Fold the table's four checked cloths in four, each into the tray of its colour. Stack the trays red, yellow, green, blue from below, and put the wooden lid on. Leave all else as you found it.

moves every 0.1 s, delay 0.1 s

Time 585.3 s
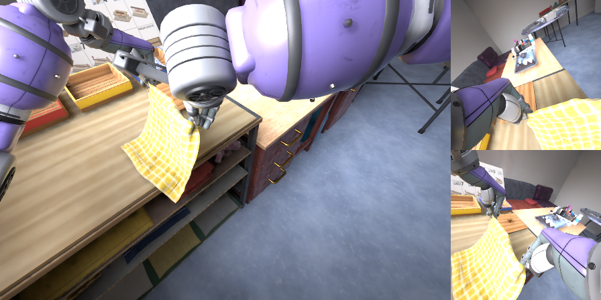C550 R485571329475597506523500597000t510551621i521545624m501555628r487547621e566514297 L454570364506600496448500415000t510451622i522452625m501447627r488454622e413557286 E500550

R515516513 L513512513
R514515513 L514510513
R514515513t510532479 L514512513
R515516513 L513512513
R515516513 L513512512
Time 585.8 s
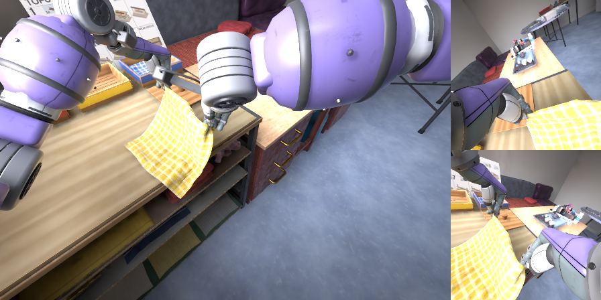C550 R492578336475597506523500597000t510551621i521545624m501555628r487547621e572518296 L461576370506600496448500415000t510451622i522452625m501447627r488454622e420557289 E500550

R515517513 L513513513
R513515513 L512511512
R511513510e507505498 L510509510
R509510507e506503498 L507507507
R506505504e503503499 L503504504
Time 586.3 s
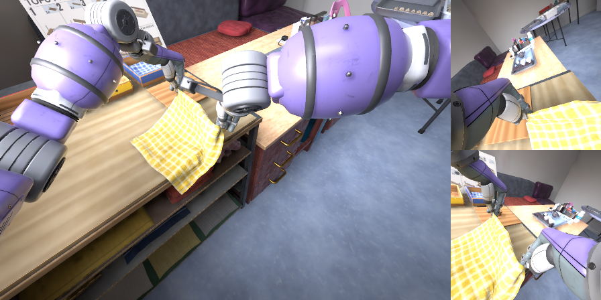C550 R499586342475597506523500597000t510551621i521545624m501555628r487547621e577522295 L468582376506600496448500415000t510451622i522452625m501447627r488454622e427557292 E500550

R503503502e503501499
hold
hold
hold
hold
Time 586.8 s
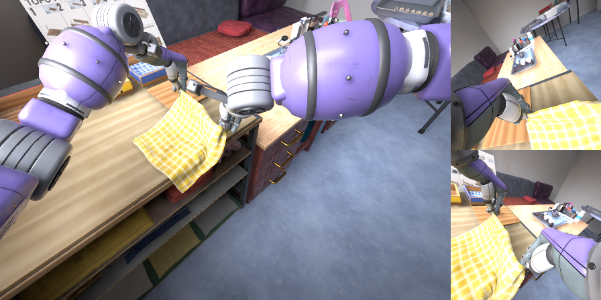C550 R500587343475597506523500597000t510551621i521545624m501555628r487547621e577523295 L469583377506600497448500415000t510451622i522452625m501447627r488454622e428557293 E500550

R499499499501501500500 L497500497500501500500
R497497497503502500500 L494501495501501500500
R494494495504503499500 L490501491502502500500
R491493493505504498500 L488501489503503499500
R490494491505505498500 L487501488503504499500
R489496491505505499500 L487501488502504499500
